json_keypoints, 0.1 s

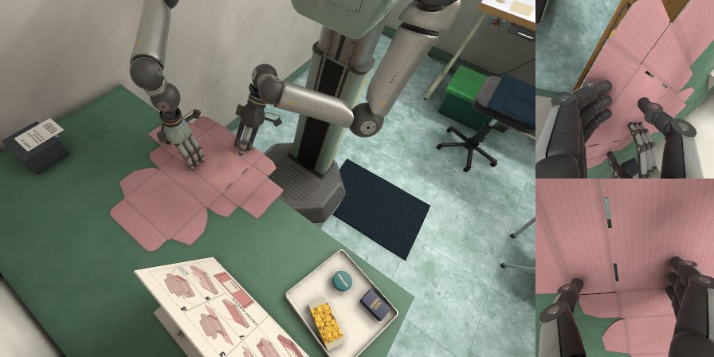R 546 -195 799, -1 0 -100, 0 100 0, 120, tips 0 -69 145, 23 68 147, 0 68 147, -23 68 147. L 410 -45 820, 52 9 -85, 71 51 49, 36, tips 0 28 145, 23 -26 147, 0 -26 147, -23 -26 147. Base. Camera 867 365 1577, -46 -30 -84, -63 78 7
{"right": {"points": [546.8, -194.7, 919.0, 545.8, -264.9, 799.2, 546.3, -125.1, 798.9], "thumb": [0.0, -69.4, 144.8], "index": [23.0, 68.1, 146.6], "middle": [0.0, 68.1, 146.6], "ring": [-23.0, 68.2, 146.5]}, "left": {"points": [347.3, -55.7, 921.3, 429.9, -31.2, 833.2, 390.3, -59.7, 805.9], "thumb": [0.0, 27.8, 144.9], "index": [23.0, -26.2, 146.6], "middle": [0.0, -25.8, 146.5], "ring": [-23.0, -25.8, 146.5]}, "base": [0.0, 0.0, 0.000]}

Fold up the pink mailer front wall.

{"right": {"points": [546.4, -193.8, 910.8, 545.6, -263.8, 790.9, 546.1, -124.0, 790.8], "thumb": [0.0, -69.7, 144.4], "index": [23.0, 67.5, 146.1], "ring": [-23.0, 68.0, 146.6]}, "left": {"points": [307.7, -92.3, 911.8, 393.0, -70.8, 825.5, 348.9, -87.8, 795.8], "thumb": [0.0, 27.5, 144.6], "index": [23.0, -26.5, 146.4], "middle": [0.0, -25.4, 146.4], "ring": [-23.0, -25.4, 146.4]}, "base": [0.1, -0.1, 0.000]}
